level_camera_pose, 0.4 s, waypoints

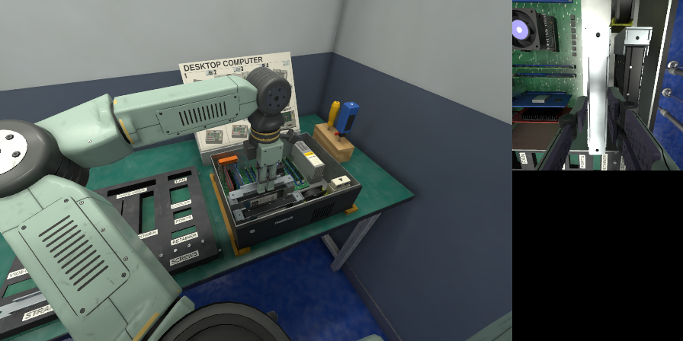R 18 399 373, -1 100 0, 37 0 -93, 25. Base. Camera 513, 0 69 72, 100 0 0
R505600343499600500537500407025 B500500500

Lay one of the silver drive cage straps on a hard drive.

R505603343499600500536500407010
